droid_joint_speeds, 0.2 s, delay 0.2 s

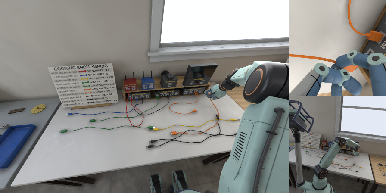R joints 39 31 83 23 43 -39, 504 -366 64, 32 -6 -95, 92 -23 33, 13, tips 0 27 99, 8 1 130, -8 2 130. Torso joints 164. Base. Head -8 45. Camera 61 199 596, 70 -10 -71, -14 -99 0

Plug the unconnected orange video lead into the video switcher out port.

[-0.03, 0.27, -0.31, 0.17, 0.04, -0.49, 1.00, 0.000, 0.000, 0.000, 0.000, 0.000, 0.000, 0.000, 0.000, 0.000, 0.000, 0.000, 0.000, 0.00, 0.00, 0.00]
